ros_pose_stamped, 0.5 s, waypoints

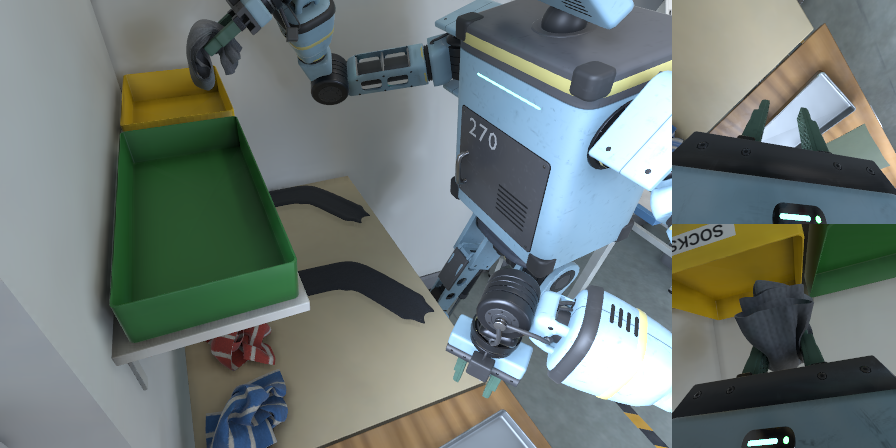R 596 -277 1313, 83 0 -56, 1 100 1, 37. L 319 317 912, -1 0 -100, -57 82 1, 40. Base. Camera 669 553 1553, -29 -71 -65, -93 36 1
right_pose: {position: {x: 0.5962, y: -0.2766, z: 1.3127}, orientation: {x: 0.006, y: 0.884, z: 0.003, w: 0.467}}
right_gripper: {position: 0.0365}
left_pose: {position: {x: 0.3186, y: 0.3170, z: 0.9121}, orientation: {x: 0.301, y: -0.954, z: -0.003, w: 0.002}}
left_gripper: {position: 0.0402}
base: {forward: 0.0000, left: 0.0000, turn_left: 0.000}

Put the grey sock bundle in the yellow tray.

right_pose: {position: {x: 0.5959, y: -0.2768, z: 1.3130}, orientation: {x: 0.006, y: 0.884, z: 0.003, w: 0.467}}
right_gripper: {position: 0.0364}
base: {forward: 0.0001, left: 0.0000, turn_left: 0.000}
